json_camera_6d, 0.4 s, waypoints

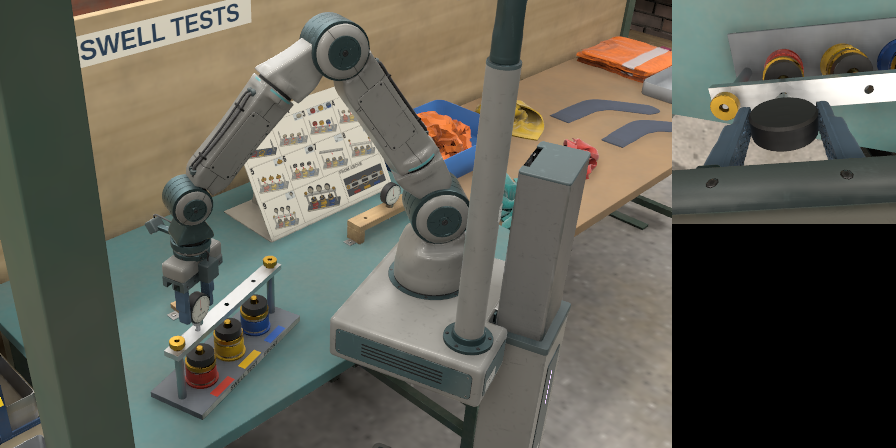R -252 150 1542, -2 85 53, 49 -45 75, 55. Base. Camera 1967, 2 -85 -53
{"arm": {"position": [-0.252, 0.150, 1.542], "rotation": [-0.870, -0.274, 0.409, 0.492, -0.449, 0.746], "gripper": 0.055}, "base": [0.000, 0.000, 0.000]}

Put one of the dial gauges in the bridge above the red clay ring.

{"arm": {"position": [-0.252, 0.162, 1.550], "rotation": [-0.870, -0.280, 0.406, 0.492, -0.452, 0.744], "gripper": 0.045}, "base": [0.000, 0.000, 0.000]}
